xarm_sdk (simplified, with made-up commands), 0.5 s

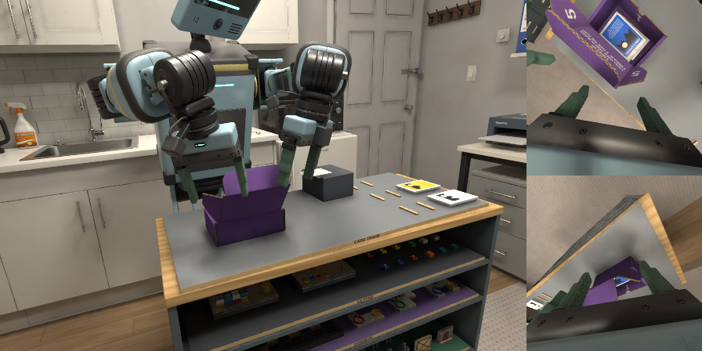R 636 -111 161, -15 20 -97, -44 -89 -11, 86. L 631 55 163, -13 -21 -97, -49 86 -12, 86. Base. Camera 1167 -229 343, -89 35 -28, 38 92 -5
right.set_servo_cartesian([635.7, -110.7, 161.3, -173.5, 13.0, -24.6])
right.set_gripper_position(661)
left.set_servo_cartesian([631.0, 54.8, 163.4, -172.9, -12.3, -152.0])
left.set_gripper_position(666)
base.move(0.0, 0.0, 0.0)

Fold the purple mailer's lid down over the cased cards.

right.set_servo_cartesian([599.5, -99.3, 136.7, -173.1, 16.4, -41.0])
right.set_gripper_position(334)
left.set_servo_cartesian([597.4, 45.5, 138.4, -172.3, -16.4, -138.0])
left.set_gripper_position(335)
